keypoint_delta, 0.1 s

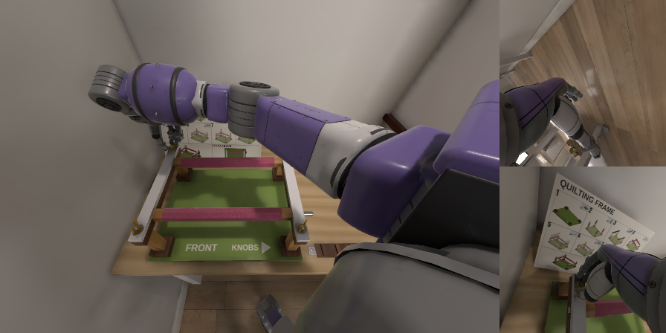R -265 371 412, -7 98 -16, 41 18 89, 20, tips 14 29 125, 23 63 125, 6 64 125, -10 40 66. L -11 843 -447, 92 40 -7, 33 -64 69, 96, tips 15 12 123, 21 -106 124, 4 -106 125, -13 -107 122. Base. Head -40 50. Camera 1326, 0 76 65, 100 0 0

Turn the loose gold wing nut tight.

R502493501506502511494498485t511507497i500505500m499496497r500500500 L500500500500500500500500500 B500500500
